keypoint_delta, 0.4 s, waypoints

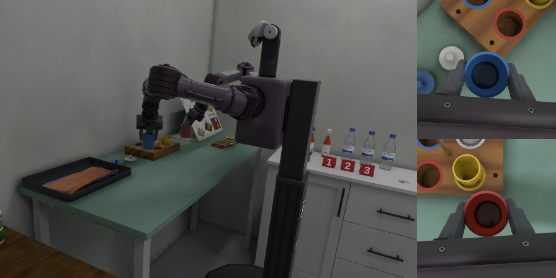R -90 350 1568, -51 84 18, 34 0 94, 53. L -244 363 1359, -12 84 53, 97 -1 23, 53. Base. Camera 489, 2 25 97, 100 -8 0

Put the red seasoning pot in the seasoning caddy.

R500500501504500509497499490 L424512647518501488534500519 B500500500
